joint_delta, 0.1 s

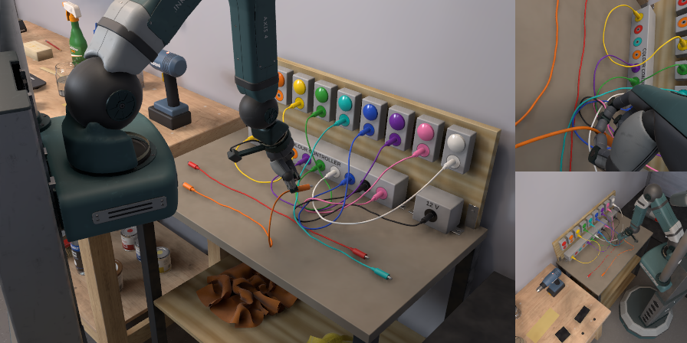R joints -16 40 136 -26 -58, 447 90 972, 26 -46 -85, 45 84 -31, 0, tips 16 39 105, 22 53 108, 6 45 63. Torso joints 824. Base. Camera -62 -852 1656, 35 79 -51, 91 -41 -1

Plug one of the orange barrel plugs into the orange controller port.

R403506461563513501t502508496i499491494m500500500 B500500500
